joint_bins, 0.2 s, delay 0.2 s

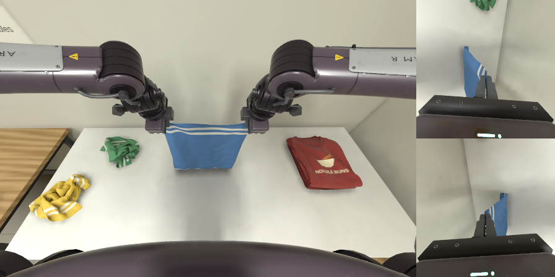R joints 118 41 -109 119 -73 -8 76, 510 -142 1247, 45 0 -89, -89 0 -45, 2. L joints 125 40 -118 120 -67 -5 77, 510 149 1248, 45 0 -89, 89 0 45, 2. Torso joints 943. Base. Head 0 52. Camera 132 0 1647, 61 0 -79, 0 -100 0

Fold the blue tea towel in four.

132 128 121 137 131 136 135 0 126 130 128 136 126 133 134 0 128 128 128 128 128 128
